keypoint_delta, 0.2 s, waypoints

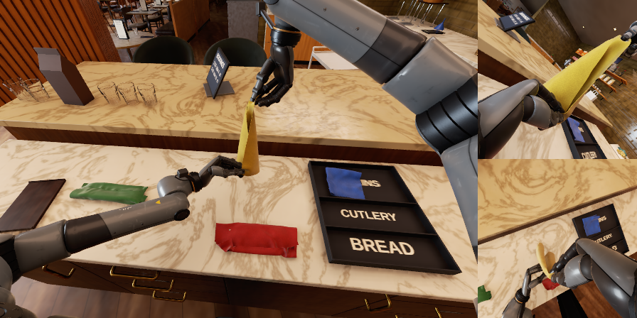R 46 251 472, -64 70 -31, 64 71 29, 0, tips 15 42 124, 24 50 125, 6 48 125, -13 48 121. L 6 474 409, 99 10 -11, -11 0 -99, 0, tips 17 -44 123, 24 -53 125, 6 -51 125, -13 -48 121. Base. Head 6 46. Camera 644, 0 72 70, 100 0 0

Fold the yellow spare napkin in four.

R500500500497496499503502501t505530485i498481491m500491495r500500500 L500500500499499500499499500t504474487i499517492m500509495r500499500 B500500500
